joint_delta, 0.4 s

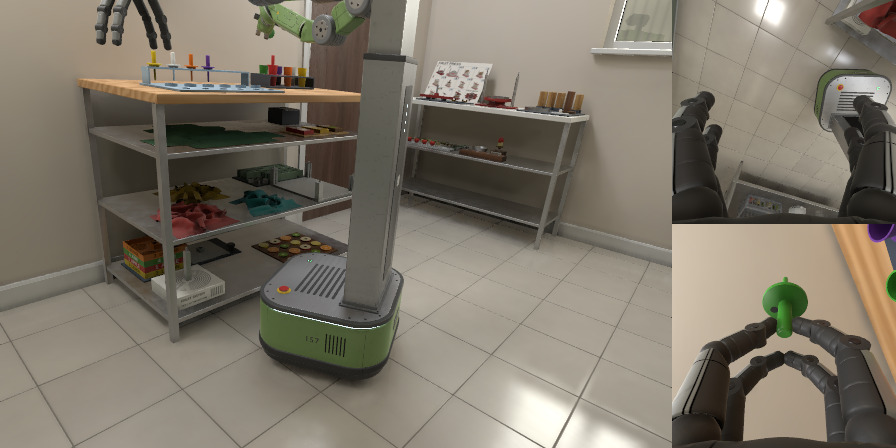R joints 23 -25 71 64 115 52 49, 561 -553 1106, 54 -83 -17, 12 28 -95, 10, tips 19 -12 147, 18 14 146, -18 6 144, -18 -6 144. L joints 51 -22 90 48 113 156 152, 333 504 987, 0 0 -100, 0 -100 0, 126, tips 18 74 147, 18 -74 147, -18 -74 147, -18 74 147. Torso joints 738. Base. Camera -342 1299 962, 25 -91 -34, -95 -29 7

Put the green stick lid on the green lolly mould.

R520564550435608649445490t500509497i500488495m500496498r500504498 B500500500
